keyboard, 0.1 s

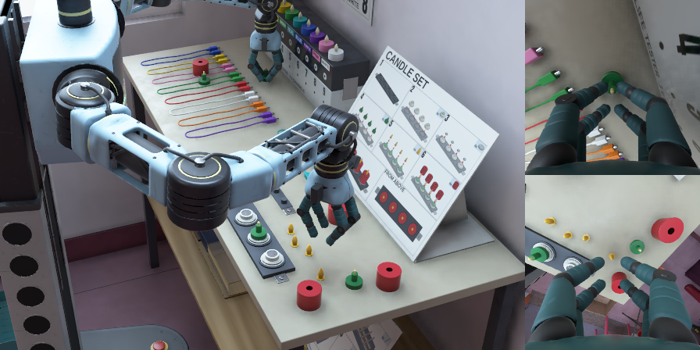R 122 904 1160, 0 100 0, 80 0 -60, 20, tips 18 -18 131, 19 19 131, -19 18 131, -19 -18 131. L 9 990 1973, 0 100 0, 100 0 -9, 9, tips 19 12 131, 19 -13 131, -19 -10 131, -19 10 131. Base. Camera 1015, 0 56 83, 100 0 0

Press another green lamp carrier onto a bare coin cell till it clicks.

L> a1 r5 s8 x9 thumb 0 -3 -2 index 0 5 -3 middle 0 5 -3 ring 0 -5 -3
